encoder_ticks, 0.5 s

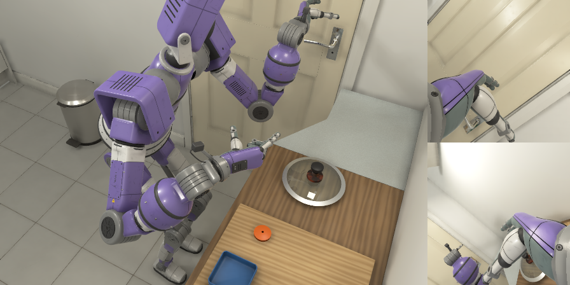R joints 36 42 11 135 -77 56 -121, 380 -102 363, -20 98 -8, 98 21 7, 72, tips 15 -12 123, 15 105 124, 6 44 75, -10 40 67. L joints 61 9 22 136 116 83 -89, 369 520 423, 65 75 -7, 75 -66 -4, 96, tips 15 12 123, 24 -105 124, 6 -106 125, -10 -40 66. Torso joints 431. Base. Camera 637 -804 1098, -33 61 -72, 88 47 0
2460,2526,2175,3587,1173,2683,667,72,15,-12,123,15,105,124,6,44,75,-10,40,67,2742,2145,2299,3592,3370,2987,1032,96,15,12,123,24,-105,124,6,-106,125,-10,-40,66,431,0,0,2048

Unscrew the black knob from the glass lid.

2461,2527,2174,3588,1173,2683,668,72,15,-12,123,15,106,124,6,44,74,-10,40,66,2732,2184,2255,3579,3358,2965,1020,96,15,12,123,23,-106,124,6,-106,125,-10,-40,66,431,0,0,2048
